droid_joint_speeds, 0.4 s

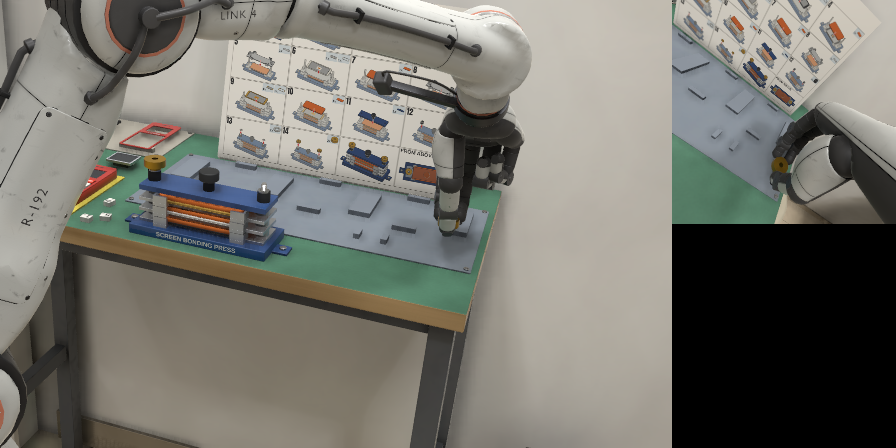R joints 38 22 83 16 59 -74, 644 -326 64, 0 -1 -100, 100 8 0, 21, tips 20 46 176, 34 87 178, 9 88 177, -14 58 84, -30 58 75. Torso joints 309. Base. Camera -388 -464 523, 87 25 -43, 32 -94 9

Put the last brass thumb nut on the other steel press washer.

[-0.13, -0.38, 0.22, -0.09, 0.28, -0.15, 0.96, 0.002, 0.010, -0.004, -0.002, -0.005, -0.002, 0.001, -0.003, -0.002, -0.002, 0.005, -0.007, -0.002, 0.002, -0.005, 0.000, 0.000, 0.000, 0.000]
